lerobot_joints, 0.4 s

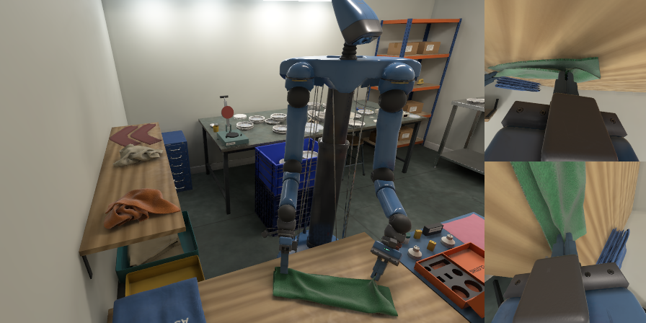R joints -1 16 71 4 -41 -96, 690 -190 834, 71 7 -70, 69 6 72, 5. L joints 2 12 78 29 -53 138, 649 146 846, 62 -37 -70, 51 86 0, 4. Torso joints 718. Base. Camera 1455 -144 1676, -87 -24 -44, -25 97 -2
{"right_j1.pos": -1.4, "right_j2.pos": 16.0, "right_j3.pos": 71.0, "right_j4.pos": 4.1, "right_j5.pos": -41.2, "right_j6.pos": -95.6, "right_grip.pos": 5, "left_j1.pos": 1.7, "left_j2.pos": 12.3, "left_j3.pos": 78.2, "left_j4.pos": 28.7, "left_j5.pos": -53.2, "left_j6.pos": 137.8, "left_grip.pos": 4, "t1.pos": 718.1, "forward.pos": 0.0, "left.pos": 0.0, "turn_left.pos": 0.0}

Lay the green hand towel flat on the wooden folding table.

{"right_j1.pos": -1.1, "right_j2.pos": 15.1, "right_j3.pos": 72.5, "right_j4.pos": 4.5, "right_j5.pos": -41.8, "right_j6.pos": -96.2, "right_grip.pos": 30, "left_j1.pos": 1.8, "left_j2.pos": 11.6, "left_j3.pos": 79.1, "left_j4.pos": 28.8, "left_j5.pos": -53.4, "left_j6.pos": 137.7, "left_grip.pos": 47, "t1.pos": 718.1, "forward.pos": 0.1, "left.pos": 0.0, "turn_left.pos": 0.0}
